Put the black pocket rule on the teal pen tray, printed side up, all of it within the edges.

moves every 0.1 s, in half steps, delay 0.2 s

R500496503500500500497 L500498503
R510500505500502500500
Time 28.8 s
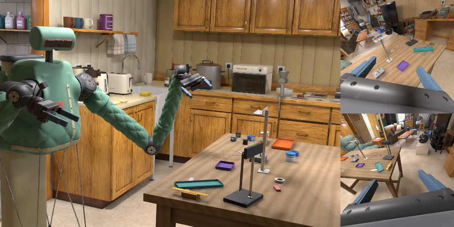C510 R416578620592537489490495401110e279649627 L543568787546537420414542470110e477661866

R528504509501504501490 L498498504
R556510516501506504500 L498498504
R584516522503508506492
R594520524503510506500
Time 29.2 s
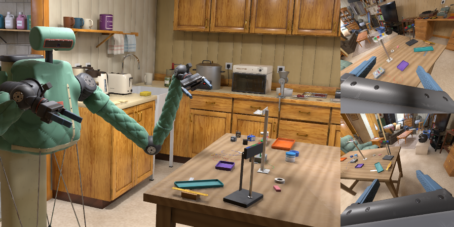C510 R423580621592538487487496401100e282645623 L543568788546537420414542470110e477661866

R587518523503510506500e546424443
R579516519501510504493e534408443
R572514518503510503500e557444458
R570516516503508503500
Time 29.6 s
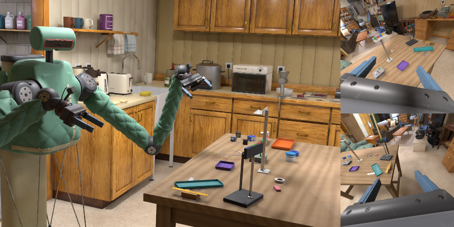C510 R442585626589542481480497402085e290629612 L543568787546538420414542470110e477661866

R574518518504508504493 L500498503
R587518520503510506500
R600522522503512506493
R605522525503512506500 L498498504
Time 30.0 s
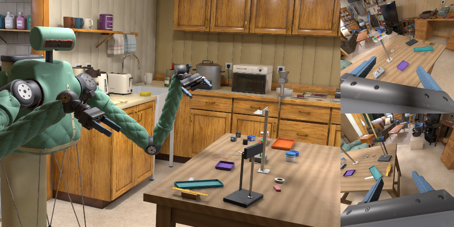C510 R459589629585546476473499404078e312632609 L543568787546538420414542470110e477661866

R604522523504512504492
R604522520504512504500
R603524519501512504493 L497496503
R604524517501514504500
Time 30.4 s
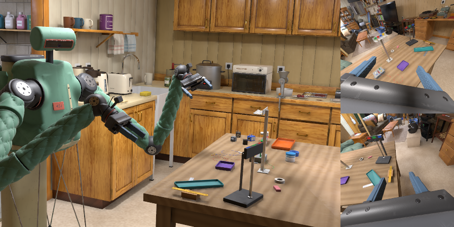C510 R482595633581550470464501407063e341640614 L543568788546538420414542470110e477661866

R604526515503514506493
R604528512503514506500
R603528510503512503495
R603528507503512503500
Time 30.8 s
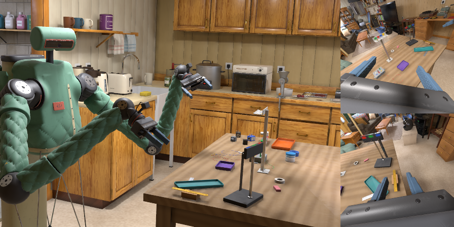C510 R505601636575554462455500411049e366643623 L543568788546537420414542470110e478661866

R603528505504514504500e586464521
R605530503503514506500e577426497
R601528496501514504500e568412491
R598530490503512503500e569412498
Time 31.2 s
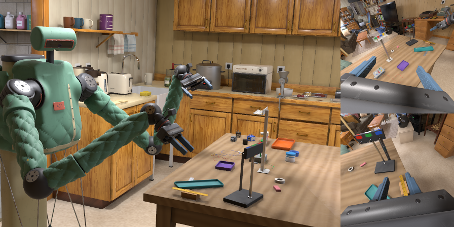C510 R529608638569558457447500415044e385634627 L543568788546537420414542470110e478661866

R598532485503512503500e573416508
R600534478503508503500e576424519
R591532472501504501500e568446529
R569526471501502499500e553470530
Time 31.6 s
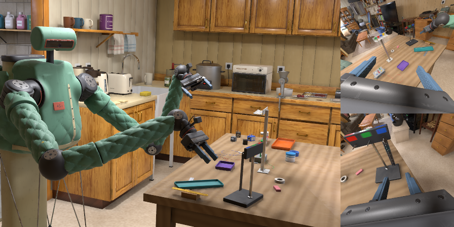C510 R552616635563560451440499420044e400616628 L543568788546537420414542470110e477661866

R545520475e536478521
R523510481e524478511
R506502489e513484505
R499500496e511492506
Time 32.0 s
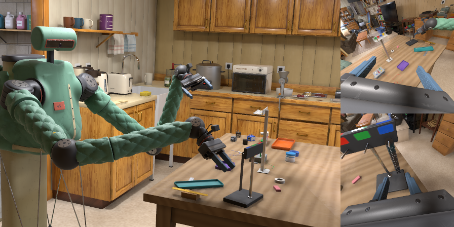C510 R563620630563560451439499421044e406609631 L543568788546537420414542470110e477661866

Re511500509
hold
hold
R497496500
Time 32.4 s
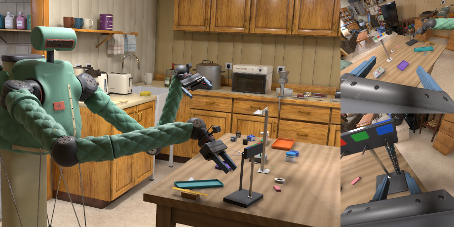C510 R564621630563560451439500421044e406607630 L543568788546537420414542470110e477661866

hold
R496494498
R494494500
R494494500
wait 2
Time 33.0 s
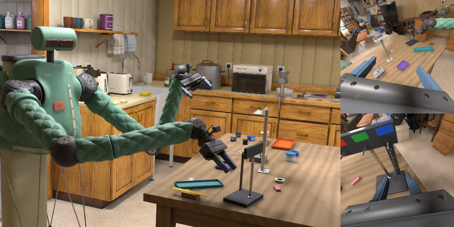C510 R563620630563560451439500421044e406607630 L543568788546537420414542470110e477661866

R500498497500500500494
R513498488
R526498475500500500487
R531498471
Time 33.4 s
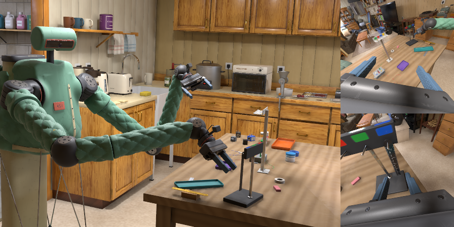C510 R565620629563560451439500421038e407607630 L543568788546537420414542470110e477661866

R528498474
R517496484
R505496490
R499496496
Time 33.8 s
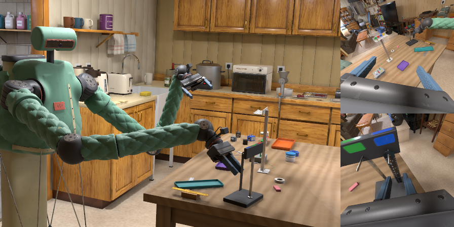C510 R571621624563560451439500421031e412605634 L543568788546537420414542470110e477661866

hold
hold
R497498500501500499469
hold
R496496498500500500500
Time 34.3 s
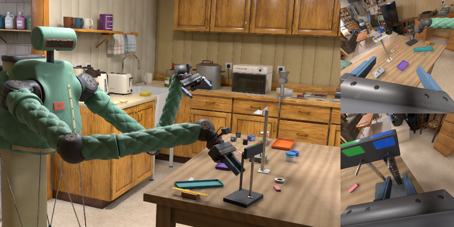C510 R571620623563560451439500421031e412605634 L543568788546537420414542470110e477661866

hold
hold
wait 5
R494494503
R490494504
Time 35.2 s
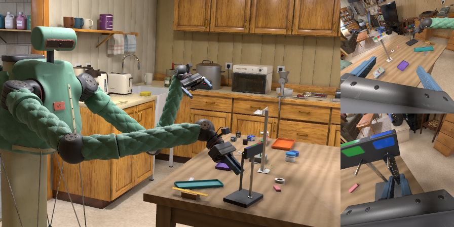C510 R571620623563560451439500421017e412605634 L543568788546537420414542470110e477661866

R487494507
R483494511
R478494515
R474494516
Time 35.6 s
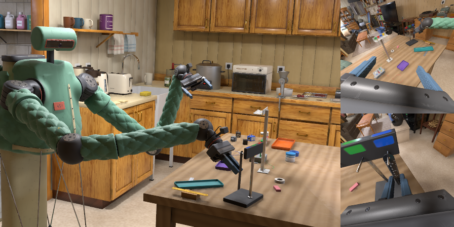C510 R569620625563560451439500421017e410605633 L543568788546537420414542470110e477661866

R470492523
R465492527503500497500
R461496534516508491500
R460502543533516483500
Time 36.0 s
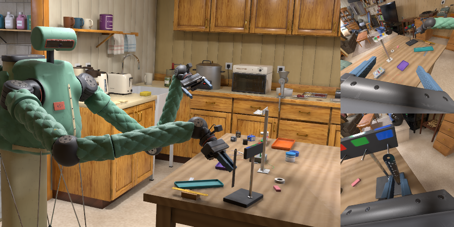C510 R563619630564560452439501421017e406607630 L543568788546537420414542470110e477661866

R463506548555524473500
R464508550573534467500
R464510550582538470500
R466510551583540474500
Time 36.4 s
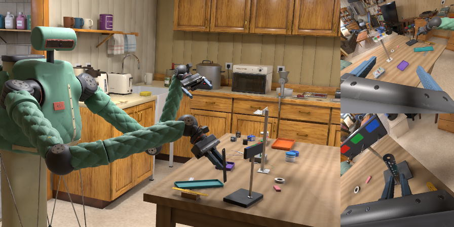C510 R556620638567564461431533435017e401615629 L543568788546537420414542470110e477661866

R467510550583544480500e496572537
R470512550581544487500
R470516547582546491500
R469520546579548497500
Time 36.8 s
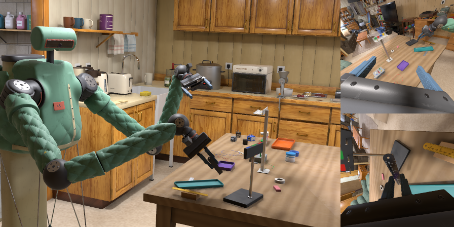C510 R549623651569570484429570500017e397635636 L543568788546537420414542470110e477661866

R469524543579550502500
R473526542578550510500
R476532536573550514500
R476538533572552518500
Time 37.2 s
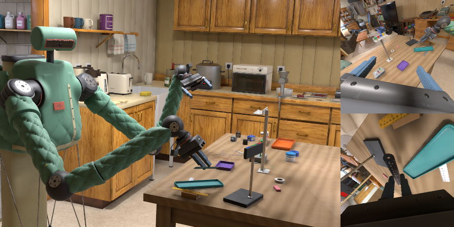C510 R543629660566575503440550562017e398650648 L543568788546537420414542470110e477661866

R479544525563550520500
R484546518552544520500
R490542512532528514500
R493532507
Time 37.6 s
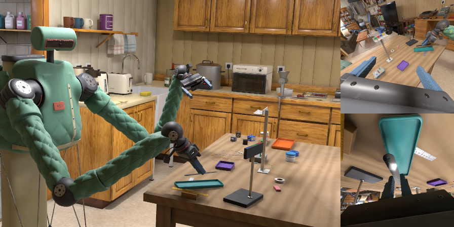C510 R539638666559579517466505594017e399661661 L543568788546537420414542470110e477661866

R496516501
R497506500
hold
hold
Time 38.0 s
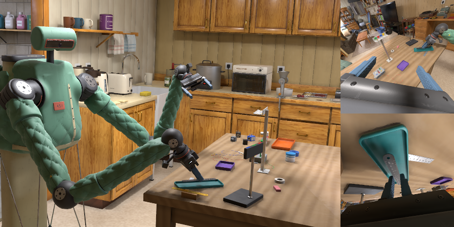C510 R538643667557580518470500595017e398664663 L543568788546537420414542470110e477660866

hold
R499498499
R499504499
R497506500
R497508500
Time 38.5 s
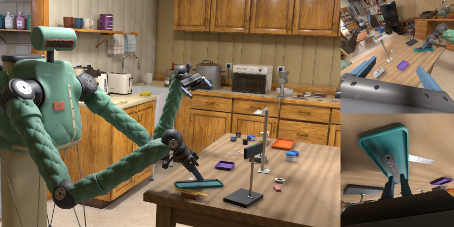C510 R538644667557580518470500595017e398664663 L543568788546537420414542470110e477661866

R497508500
R499508499500502500500
R499508499
R497508500
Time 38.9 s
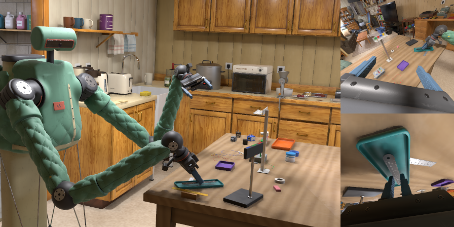C510 R538647667557580518471500596017e397665664 L543568788546537420414542470110e477661866

R497508500
R497496500
hold
hold
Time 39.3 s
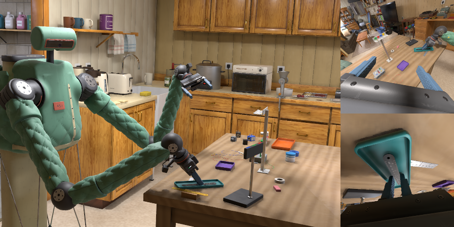C510 R538648667558580518471500596017e397666664 L543568788546537420414542470110e477661866

hold
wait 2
R497496500500500500511
hold
hold
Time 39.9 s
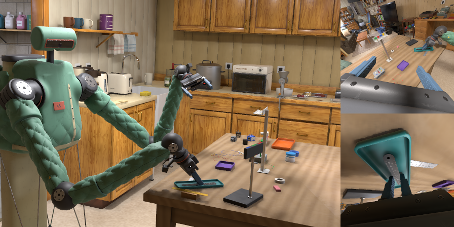C510 R538648667557580518471500596018e397665664 L543568788546537420414542470110e477661866

hold
hold
R494486497
R487468495
R479442492
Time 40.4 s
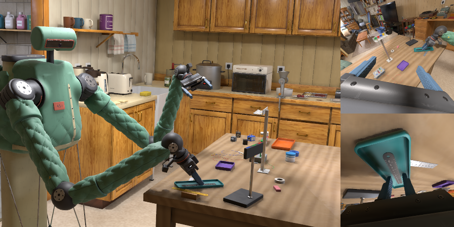C510 R538648667557580518471500596028e397665664 L543568788546537420414542470110e477661866

R472416491499500499527
R468404489
R468406492500500500540
R475424494501498501540
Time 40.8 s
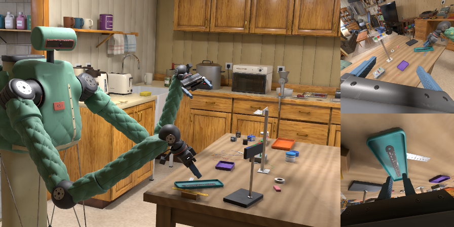C510 R534634665558580517471501596028e398661660 L543568788546537420414542470110e477661866

R482448495501498501531
R489470497
hold
hold
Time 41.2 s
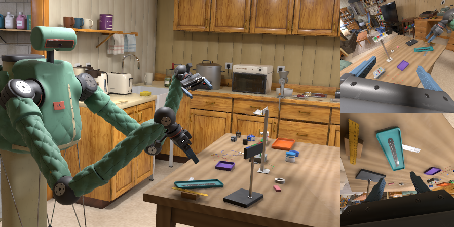C510 R529620664557580518470500595068e401656657 L543568788546537420414542470110e477661866

hold
hold
hold
hold
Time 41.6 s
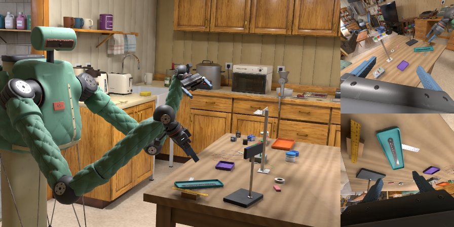C510 R529620664557580518470500595080e401656657 L543568788546537420414542470110e477661866

hold
hold
hold
hold
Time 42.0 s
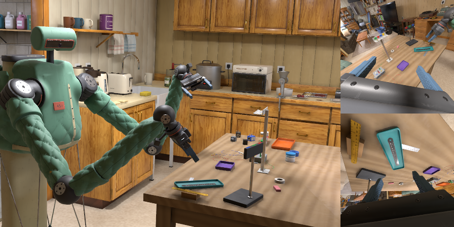C510 R529620664557580518470500595080e401656657 L543568788546537420414542470110e477661866

hold
hold
hold
hold
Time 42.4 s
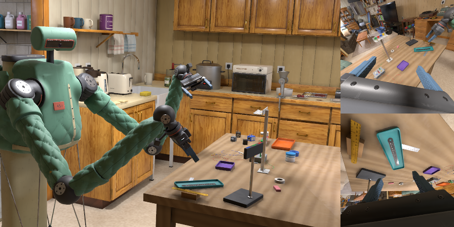C510 R529620664557580518470500595080e401656657 L543568788546537420414542470110e477661866

done
